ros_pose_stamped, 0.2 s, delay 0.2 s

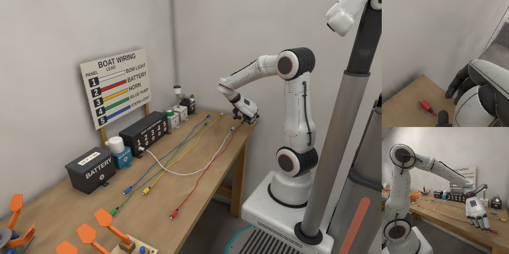R 450 -316 859, 27 -28 -92, -85 -52 -9, 15, tips 24 41 155, 24 93 157, 9 61 106, -14 57 94, -31 56 85. Base. Camera -109 814 1459, 58 -67 -46, -77 -64 -3
pose: {position: {x: 0.4497, y: -0.3164, z: 0.8594}, orientation: {x: 0.851, y: -0.488, z: 0.188, w: 0.055}}
gripper: {position: 0.0151}
thumb: {thumb_x: 0.0239, thumb_y: 0.0408, thumb_z: 0.1546}
index: {index_x: 0.0242, index_y: 0.0929, index_z: 0.1569}
middle: {middle_x: 0.0086, middle_y: 0.0615, middle_z: 0.1056}
ring: {ring_x: -0.0144, ring_y: 0.0567, ring_z: 0.0940}
little: {little_x: -0.0306, little_y: 0.0556, little_z: 0.0847}
base: {forward: 0.0000, left: 0.0000, turn_left: 0.000}

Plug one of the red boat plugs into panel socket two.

pose: {position: {x: 0.4622, y: -0.3349, z: 0.8569}, orientation: {x: 0.852, y: -0.483, z: 0.193, w: 0.057}}
gripper: {position: 0.0150}
thumb: {thumb_x: 0.0240, thumb_y: 0.0409, thumb_z: 0.1546}
index: {index_x: 0.0238, index_y: 0.0927, index_z: 0.1567}
middle: {middle_x: 0.0085, middle_y: 0.0616, middle_z: 0.1058}
ring: {ring_x: -0.0145, ring_y: 0.0570, ring_z: 0.0934}
little: {little_x: -0.0304, little_y: 0.0550, little_z: 0.0845}
